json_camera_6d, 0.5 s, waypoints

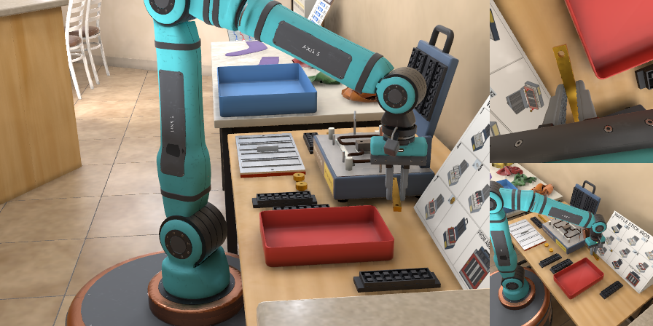R 319 65 1399, 3 93 36, -99 -2 15, 15. Camera 639, -3 -94 -35
{"arm": {"position": [0.319, 0.065, 1.399], "rotation": [-0.152, 0.356, -0.922, -0.988, -0.025, 0.153], "gripper": 0.015}}

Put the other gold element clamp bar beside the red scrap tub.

{"arm": {"position": [0.321, 0.125, 1.413], "rotation": [0.054, 0.346, -0.937, -0.998, 0.055, -0.037], "gripper": 0.000}}
